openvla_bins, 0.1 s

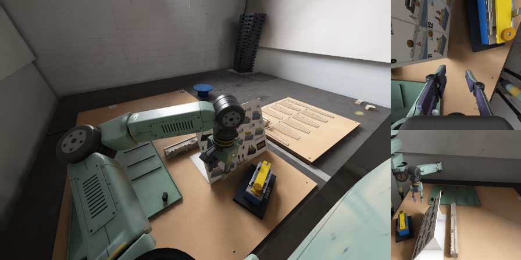R 84 147 485, 1 79 62, 63 47 -61, 43. Base. Camera 576, 0 -79 -62

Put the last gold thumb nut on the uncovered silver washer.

108 126 134 127 108 113 91 128 128 128
